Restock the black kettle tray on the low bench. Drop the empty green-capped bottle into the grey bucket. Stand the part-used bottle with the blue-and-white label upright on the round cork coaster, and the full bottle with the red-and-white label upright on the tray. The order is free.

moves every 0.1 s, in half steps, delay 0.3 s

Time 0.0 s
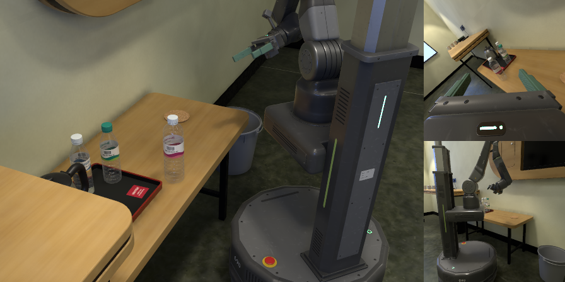C532 R525644604422524443456543579110e569537621

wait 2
R492502490502496499500
R479506472507490498500
R459512452514484493500
R445518436523482492460
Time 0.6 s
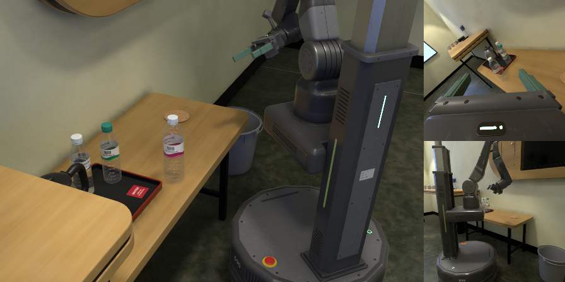C532 R525644604422524443456543579110e569537621

R436522427530482489460
R438522428532486488475
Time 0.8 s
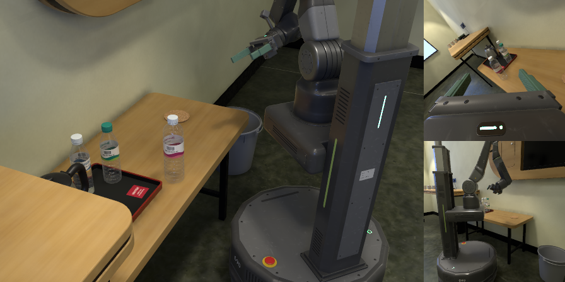C532 R523645601424526441454542578110e566536620

R439520432534490488500
R440520437536492489500
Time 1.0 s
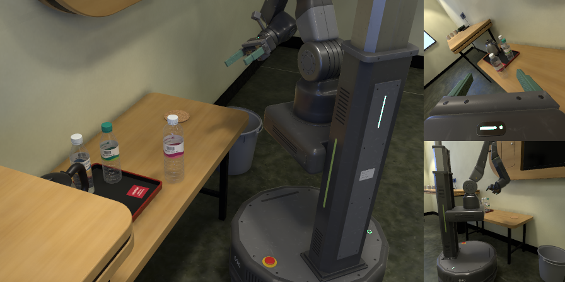C532 R518646597428531438451539578100e561534613

R440520439537494487500
R440520439535494486500
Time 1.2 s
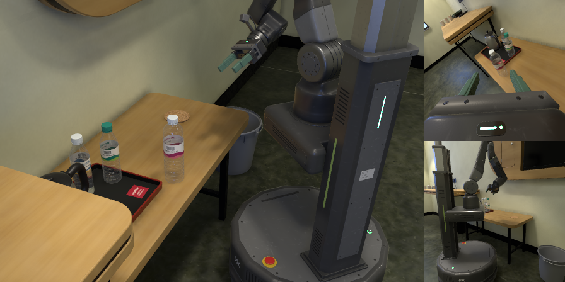C532 R510650587434544439447531579070e558532603

R438520436535494486500
R435520433535496484500
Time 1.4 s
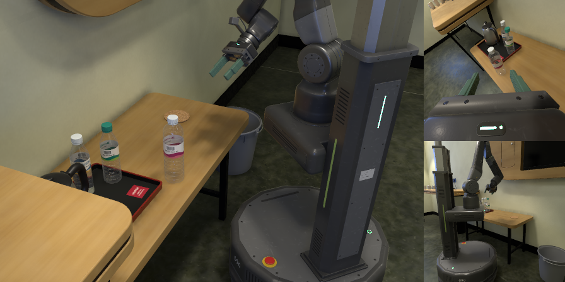C532 R505651581437552442445525580070e558529593

R435518433530496487500
R436514436523494490500
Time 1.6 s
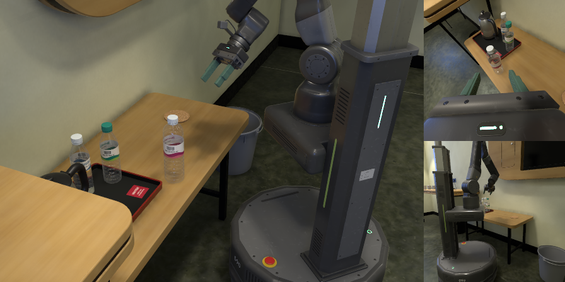C532 R497654573443565449444515582064e558528585

R448512447517494492500
R463508461510496494500
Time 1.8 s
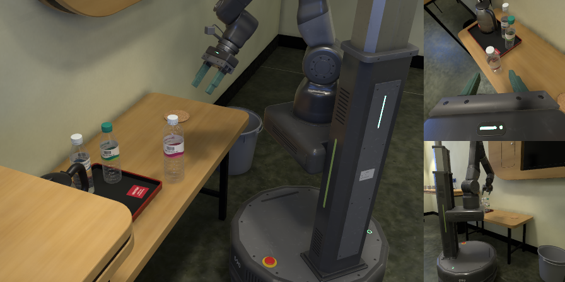C532 R492656568447572455443509582064e558527578

R481504478505498497500
R494500492
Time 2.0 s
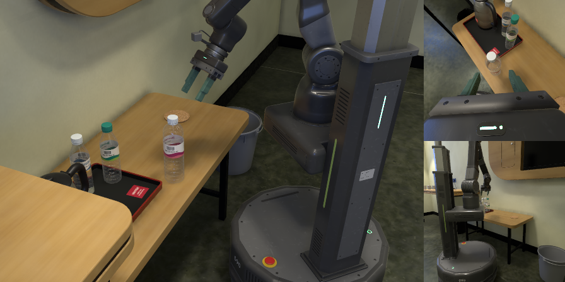C532 R483659559453580463441503581064e554528573

hold
hold
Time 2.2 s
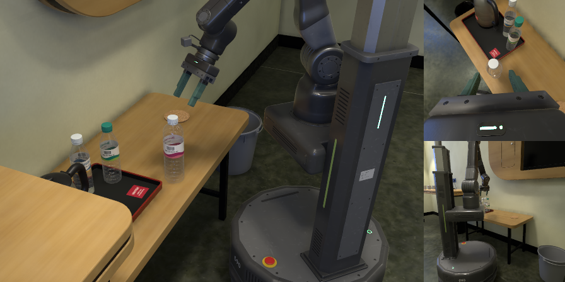C532 R478660554455583466440501580064e551529569

hold
hold
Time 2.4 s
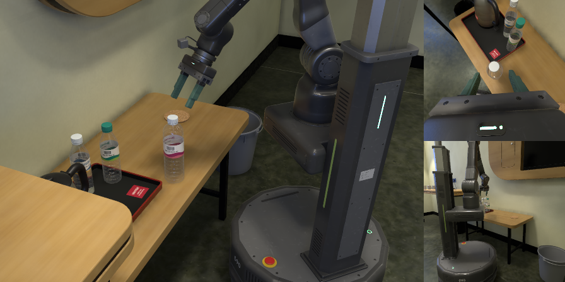C532 R477660553456583466440500580064e550529569

R503500503
hold
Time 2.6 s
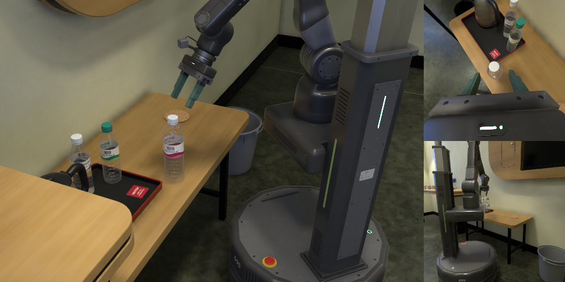C532 R477660553456583466440500580064e550529569

hold
R502498501
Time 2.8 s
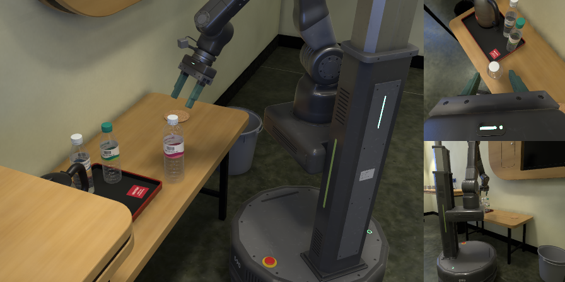C532 R477660553456583466440500580064e550529569

hold
hold
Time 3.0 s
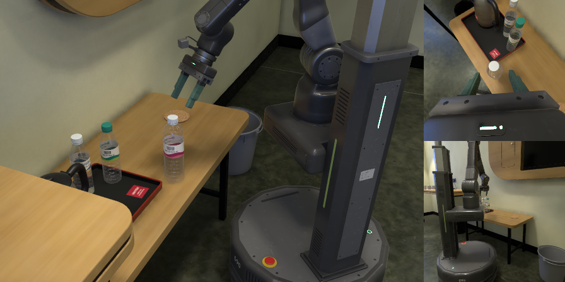C532 R478660553456583466440500580064e550529569

hold
hold
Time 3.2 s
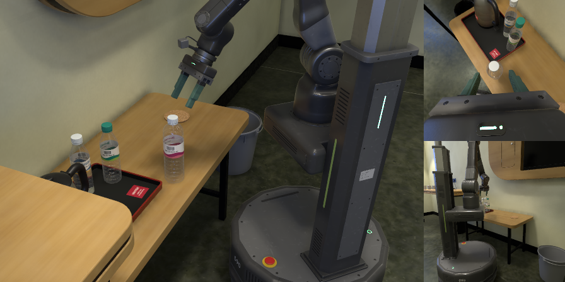C532 R478660553456583466440500580064e550529569

hold
R493516494
R485534488
R476548481
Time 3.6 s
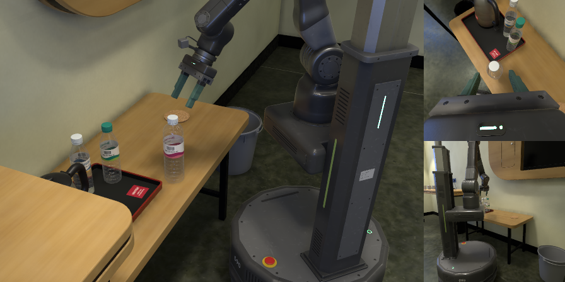C532 R478660553456583466440500580064e551529569

R473550478
R478542482
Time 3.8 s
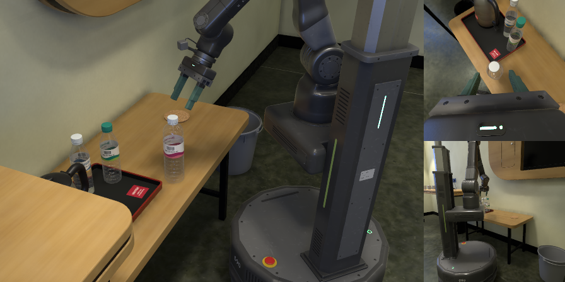C532 R477663552456583466440500580064e549530568

R487528488
R495512495
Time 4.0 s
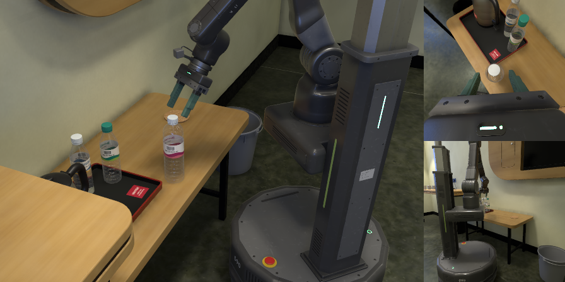C532 R475666551456583466440500580064e542533567

hold
hold
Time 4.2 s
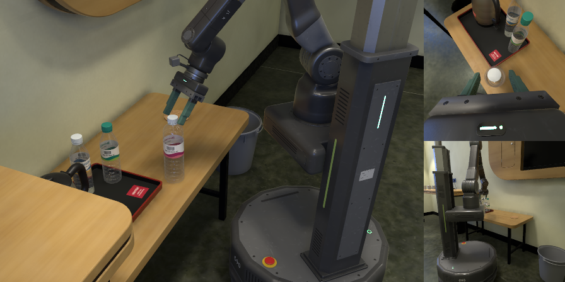C532 R471672548456583466440500580064e535536566

R502498501500500500460
R502500501500500500460
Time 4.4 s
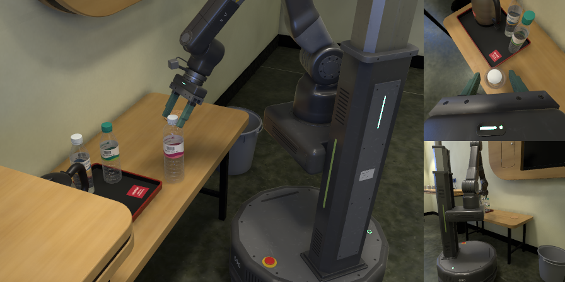C532 R471673548456583466440500580064e533537566

R502500501500500500460
hold
R501498502500500500460
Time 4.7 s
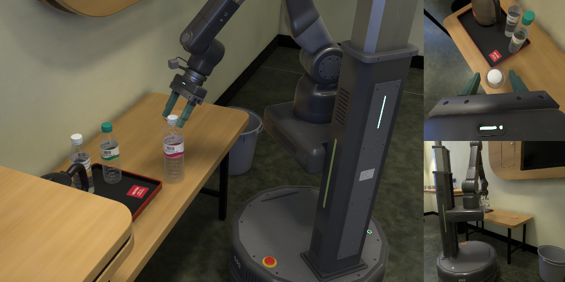C532 R471673548456583466440500580064e533537566

R501498502500500500469
R500496500
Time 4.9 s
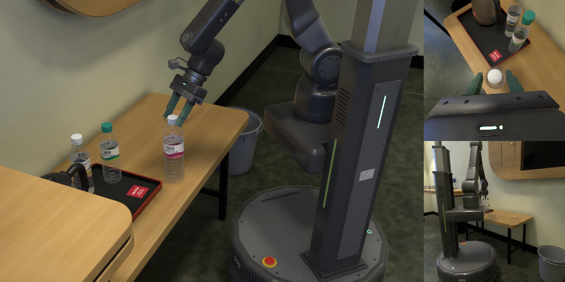C532 R471673548456583466440500580042e533537566

R500478500
R502460501
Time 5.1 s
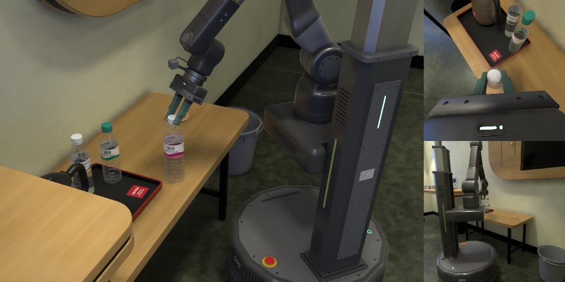C532 R471673548456583466440500580031e533537566

R502450501
R500452500
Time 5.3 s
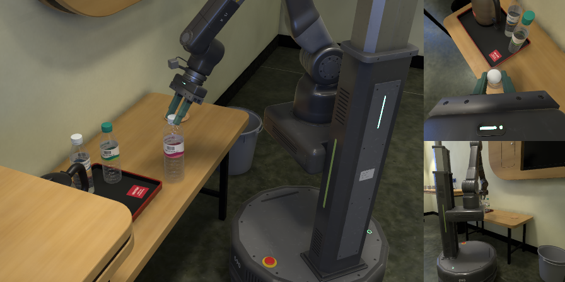C532 R471673548456583466440500580030e533537566

R500470500
R502490501
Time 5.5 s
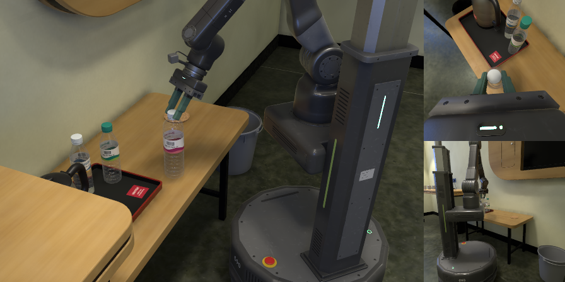C532 R471668548456583466440500580030e537535565

hold
hold
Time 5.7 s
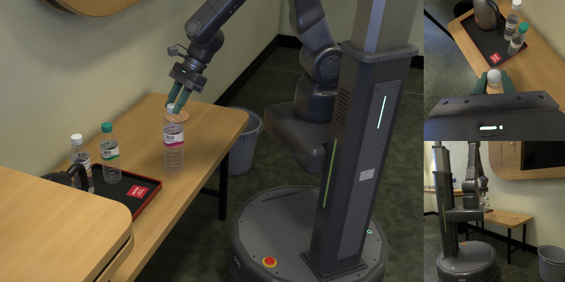C532 R471663548456583466440500580030e543532565

R487498486500498500500
R467498467500494500500
R446500446500490500500
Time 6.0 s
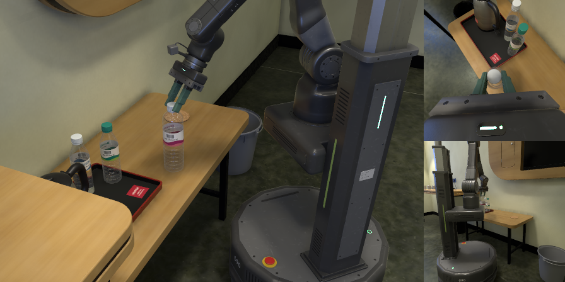C532 R471663548456583466440500580030e544532565

R433498433499488502500
R426498427499488502500
